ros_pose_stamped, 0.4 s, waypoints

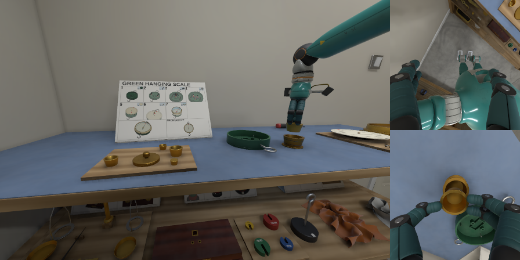R 302 -658 86, 0 0 -100, -17 99 0, 42, tips 0 -32 130, 12 28 131, -12 27 131. L 302 217 398, 0 0 -100, 0 -100 0, 126, tips 0 75 145, 12 -74 147, -12 -74 147. Base. Head -40 13. Camera 172 -60 174, 75 -63 -22, -64 -77 0
right_pose: {position: {x: 0.3017, y: -0.6585, z: 0.0858}, orientation: {x: -0.086, y: 0.996, z: 0.000, w: 0.001}}
right_gripper: {position: 0.0419}
right_thumb: {thumb_x: 0.0000, thumb_y: -0.0315, thumb_z: 0.1305}
right_index: {index_x: 0.0115, index_y: 0.0276, index_z: 0.1308}
right_middle: {middle_x: -0.0115, middle_y: 0.0273, middle_z: 0.1306}
left_pose: {position: {x: 0.3020, y: 0.2168, z: 0.3978}, orientation: {x: 1.000, y: 0.000, z: 0.000, w: 0.001}}
left_gripper: {position: 0.1261}
left_thumb: {thumb_x: 0.0000, thumb_y: 0.0751, thumb_z: 0.1454}
left_index: {index_x: 0.0115, index_y: -0.0741, index_z: 0.1465}
left_middle: {middle_x: -0.0115, middle_y: -0.0741, middle_z: 0.1465}
base: {forward: 0.0000, left: 0.0000, turn_left: 0.000}
head: {pan: -0.697, tilt: 0.227}

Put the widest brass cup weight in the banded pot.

right_pose: {position: {x: 0.2989, y: -0.6564, z: 0.0785}, orientation: {x: -0.086, y: 0.996, z: -0.005, w: 0.001}}
right_gripper: {position: 0.0269}
right_thumb: {thumb_x: 0.0000, thumb_y: -0.0225, thumb_z: 0.1269}
right_index: {index_x: 0.0115, index_y: 0.0199, index_z: 0.1278}
right_middle: {middle_x: -0.0115, middle_y: 0.0197, middle_z: 0.1276}
left_pose: {position: {x: 0.3019, y: 0.2171, z: 0.3978}, orientation: {x: 1.000, y: 0.000, z: 0.000, w: 0.001}}
head: {pan: -0.695, tilt: 0.226}
